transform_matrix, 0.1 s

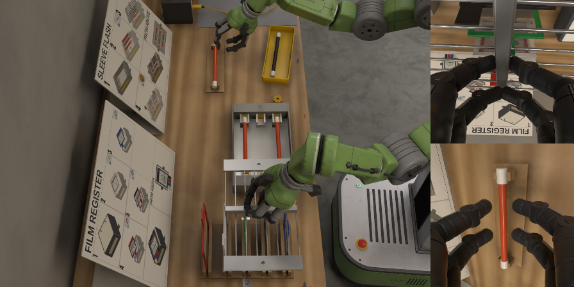R 681 -237 77, 52 4 -85, -85 -7 -53, 20, tips 19 -18 147, 18 18 147, -18 18 147, -18 -19 147. L 550 424 254, 47 3 -88, -9 100 -1, 8, tips 18 12 146, 18 -12 146, -18 -5 143, -18 5 143. Base. Camera 540 963 1349, 9 -54 -84, -99 -9 -4
right matrix: 0.077 -0.848 0.524 0.681 -0.997 -0.067 0.038 -0.237 0.003 -0.526 -0.851 0.077; gripper: 0.020; thumb: 0.019 -0.018 0.147; index: 0.018 0.018 0.147; middle: -0.018 0.018 0.147; ring: -0.018 -0.019 0.147
left matrix: -0.877 -0.085 0.472 0.550 -0.078 0.996 0.035 0.424 -0.473 -0.006 -0.881 0.254; gripper: 0.008; thumb: 0.018 0.012 0.146; index: 0.018 -0.012 0.146; middle: -0.018 -0.005 0.143; ring: -0.018 0.005 0.143
base: 0.000 0.000 0.000

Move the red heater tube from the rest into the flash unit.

right matrix: 0.076 -0.846 0.527 0.682 -0.997 -0.066 0.039 -0.236 0.002 -0.528 -0.849 0.075; thumb: 0.019 -0.017 0.146; index: 0.018 0.018 0.146; middle: -0.018 0.018 0.146
left matrix: -0.878 -0.085 0.471 0.550 -0.078 0.996 0.036 0.424 -0.473 -0.006 -0.881 0.255; gripper: 0.000; thumb: 0.019 -0.007 0.136; index: 0.019 0.012 0.134; middle: -0.018 0.012 0.134; ring: -0.018 -0.012 0.134
